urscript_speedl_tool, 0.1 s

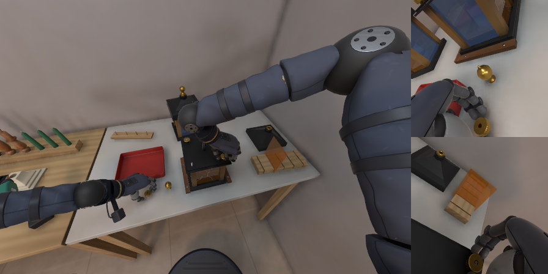R 68 409 312, 0 100 1, 99 0 13, 26, tips 15 26 124, 23 67 125, 7 67 126, -10 40 66, -22 39 59. L -242 574 245, 2 100 5, -63 5 -78, 33, tips 15 -22 125, 24 -71 125, 6 -71 125, -10 -40 66, -21 -39 59. Base. Head 0 45. Camera 590, 0 70 71, 100 0 0

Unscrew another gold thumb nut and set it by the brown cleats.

speedl(in_tool([0.000, 0.000, 0.000, 0.02, -0.03, 1.01]), a=5) # right
rq_move(209) # right
set_thumb([0.006, 0.031, -0.010]) # right
set_index([0.000, -0.012, -0.004]) # right
set_middle([-0.005, -0.017, -0.009]) # right
set_ring([0.000, 0.000, 0.000]) # right
set_little([0.000, 0.000, 0.000]) # right
speedl(in_tool([0.000, 0.000, 0.000, 0.00, 0.00, 0.00]), a=5) # left
rq_move(163) # left
set_thumb([0.000, 0.000, 0.000]) # left
set_index([0.000, 0.000, 0.000]) # left
set_middle([0.000, 0.000, 0.000]) # left
set_ring([0.000, 0.000, 0.000]) # left
set_little([0.000, 0.000, 0.000]) # left
set_base([0.000, 0.000, 0.00])
set_head([0.00, 0.00])
